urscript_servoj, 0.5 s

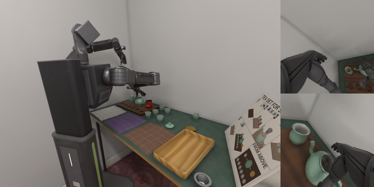R joints 78 32 -96 90 41 -71 85, 608 -138 80, 0 0 -100, 96 -27 0, 81, tips 12 -31 89, 18 110 90, 3 111 91, -11 111 88, -26 105 69. L joints 126 12 -99 76 91 -81 65, 568 -17 439, 0 0 -100, -100 0 0, 81, tips 13 10 103, 18 -89 104, 3 -90 105, -11 -90 102, -24 -88 86. Torso joints 687. Base. Camera -581 -550 483, 91 31 -27, 30 -95 -6
servoj([1.3597, 0.5671, -1.6764, 1.5671, 0.7235, -1.2369, 1.4905]) # right
rq_move(0) # right
set_thumb([0.012, -0.031, 0.089]) # right
set_index([0.018, 0.110, 0.090]) # right
set_middle([0.003, 0.111, 0.091]) # right
set_ring([-0.011, 0.111, 0.088]) # right
set_little([-0.026, 0.105, 0.069]) # right
servoj([2.1985, 0.2016, -1.7230, 1.3290, 1.5897, -1.4155, 1.1267]) # left
rq_move(0) # left
set_thumb([0.013, 0.010, 0.103]) # left
set_index([0.018, -0.089, 0.104]) # left
set_middle([0.003, -0.090, 0.105]) # left
set_ring([-0.011, -0.090, 0.102]) # left
set_little([-0.024, -0.088, 0.086]) # left
set_torso([0.687])
set_base([0.000, 0.000, 0.0000])

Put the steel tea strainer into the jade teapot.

servoj([1.5034, 0.5833, -1.7361, 1.6197, 0.8429, -1.2628, 1.4920]) # right
set_thumb([0.013, -0.031, 0.088]) # right
servoj([2.1994, 0.2007, -1.7223, 1.3264, 1.5905, -1.4166, 1.1249]) # left
set_torso([0.686])
